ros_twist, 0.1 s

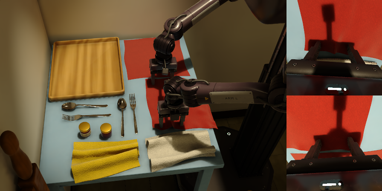R 346 -154 13, 0 0 -100, 100 0 0, 69. L 347 76 13, 0 -1 -100, -100 1 0, 70. Base. Camera 549 809 1039, -8 -65 -75, -99 12 0

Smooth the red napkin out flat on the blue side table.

right_twist: {linear: {x: 0.002, y: 0.001, z: 0.039}, angular: {x: 0.00, y: 0.00, z: 0.00}}
right_gripper: {position: 0.069}
left_twist: {linear: {x: 0.012, y: 0.000, z: 0.069}, angular: {x: 0.00, y: 0.00, z: 0.00}}
left_gripper: {position: 0.070}
cmd_vel: {linear: {x: 0.000, y: 0.000}, angular: {z: 0.00}}
